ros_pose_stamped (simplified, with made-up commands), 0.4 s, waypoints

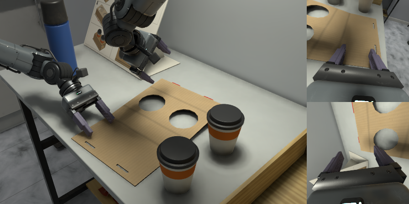R 424 -144 141, 67 3 -74, -74 -3 -67, 92. L 211 -117 21, 4 -86 -51, -100 -4 0, 70. Base. Camera -165 -745 579, 57 60 -56, 71 -70 -3
right_pose: {position: {x: 0.4242, y: -0.1437, z: 0.1410}, orientation: {x: -0.673, y: 0.647, z: -0.248, w: 0.258}}
right_gripper: {position: 0.0925}
left_pose: {position: {x: 0.2108, y: -0.1168, z: 0.0211}, orientation: {x: 0.626, y: -0.602, z: 0.358, w: 0.342}}
left_gripper: {position: 0.0700}
base: {forward: 0.0000, left: 0.0000, turn_left: 0.000}

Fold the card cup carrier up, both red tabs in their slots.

right_pose: {position: {x: 0.4486, y: -0.1414, z: 0.1267}, orientation: {x: -0.687, y: 0.661, z: -0.208, w: 0.218}}
right_gripper: {position: 0.0715}
left_pose: {position: {x: 0.2084, y: -0.1138, z: 0.0123}, orientation: {x: 0.631, y: -0.606, z: 0.350, w: 0.334}}
base: {forward: -0.0001, left: -0.0001, turn_left: 0.000}
